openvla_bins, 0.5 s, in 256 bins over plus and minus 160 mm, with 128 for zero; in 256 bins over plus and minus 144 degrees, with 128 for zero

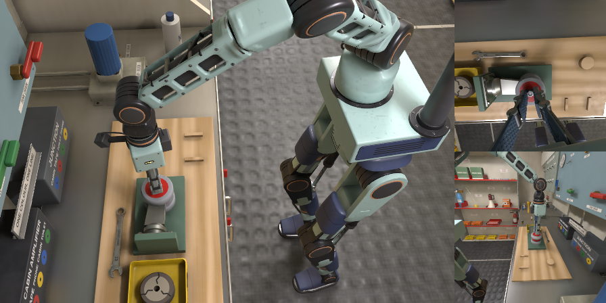R -164 70 1037, 1 57 82, -28 -79 55, 16. Base. Camera 1010, 0 -57 -82

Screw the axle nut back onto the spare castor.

128 128 128 128 119 114 50 128 128 128
